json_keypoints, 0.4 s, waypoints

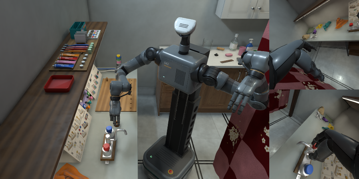R 545 -114 234, 1 0 -100, 76 65 1, 33, tips 16 22 124, 26 71 125, 6 71 124, -13 40 67. L 266 442 544, 0 0 -100, -100 0 0, 96, tips 17 13 122, 29 -106 123, 6 -107 125, -18 -107 121. Base. Camera 1125 593 1158, -58 -56 -60, -69 72 0
{"right": {"points": [544.0, -114.8, 354.5, 525.0, -131.3, 234.2, 564.9, -97.1, 234.7], "thumb": [16.3, 22.0, 123.8], "index": [25.7, 71.2, 124.6], "middle": [5.6, 71.0, 124.2], "ring": [-13.1, 40.2, 66.6]}, "left": {"points": [266.5, 442.9, 664.2, 208.4, 442.3, 544.3, 324.4, 442.4, 544.2], "thumb": [16.9, 12.7, 121.9], "index": [29.1, -106.0, 123.5], "middle": [5.6, -106.9, 124.6], "ring": [-18.0, -107.0, 121.0]}, "base": [0.0, 0.0, 0.000]}

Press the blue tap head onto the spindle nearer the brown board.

{"right": {"points": [509.5, -203.9, 350.5, 479.9, -229.1, 230.3, 540.2, -177.4, 230.8], "thumb": [16.5, 8.8, 123.8], "index": [26.8, 84.7, 124.6], "middle": [5.6, 84.8, 124.2], "ring": [-13.1, 40.2, 66.7]}, "left": {"points": [265.5, 441.5, 664.9, 207.5, 441.5, 545.0, 323.5, 441.4, 544.9]}}
